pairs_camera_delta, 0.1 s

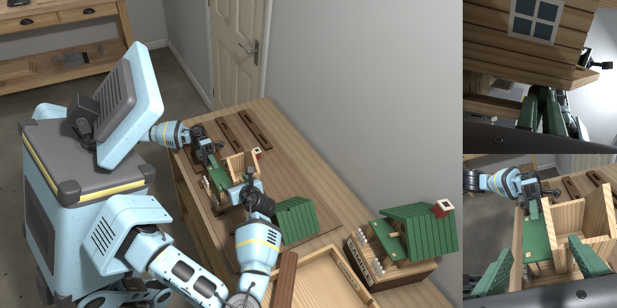R 9 97 1122, -37 -26 89, 91 -32 28, 76. L -62 57 1265, 41 66 -63, -1 -68 -73, 8. Base. Camera 1923, 0 -68 -73

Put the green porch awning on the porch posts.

R: position x=+0 y=+0 z=+0 | L: position x=+0 y=+1 z=+1 grip=+14
